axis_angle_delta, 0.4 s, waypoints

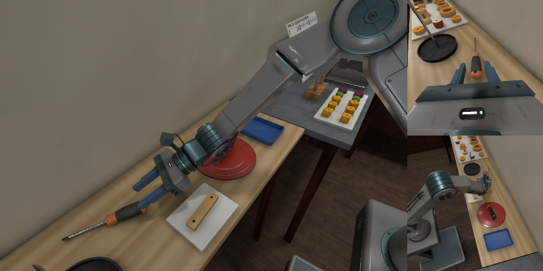R 652 219 64, 46 75 -47, 86 -52 1, 45. Base. Camera 340 392 507, 44 -64 -63, -83 -55 -2

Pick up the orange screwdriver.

position: 1.1 1.4 -1.9; rotation: 0.72 0.23 -0.66 0.7
base: 0.0 0.0 0.0
